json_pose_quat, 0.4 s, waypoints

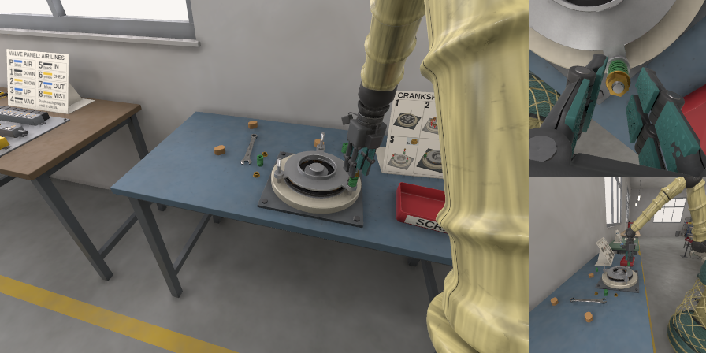R 654 -457 149, 0 0 -100, -3 -100 0, 32. Base. Camera 133 -25 608, 75 -22 -62, -28 -96 0
{"arm": {"position": [0.654, -0.457, 0.149], "rotation": [0.002, 1.000, -0.013, -0.001], "gripper": 0.032}, "base": [0.000, 0.000, 0.000]}

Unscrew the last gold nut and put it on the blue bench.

{"arm": {"position": [0.653, -0.458, 0.143], "rotation": [0.002, 1.000, -0.014, 0.000]}}
